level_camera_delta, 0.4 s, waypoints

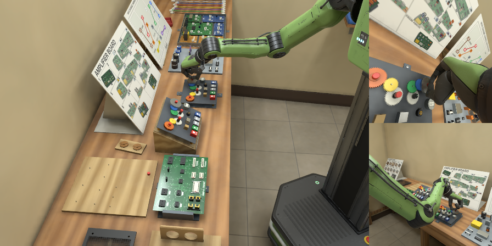R 15 849 1315, 14 97 22, -86 0 52, 0, tips 17 39 106, 19 52 107, 7 43 74, -10 40 66. Base. Camera 894, -1 64 77, 100 2 0

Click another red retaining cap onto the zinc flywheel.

R502512500500498501500t501505498i501497498m500500498r500500498 B500500500
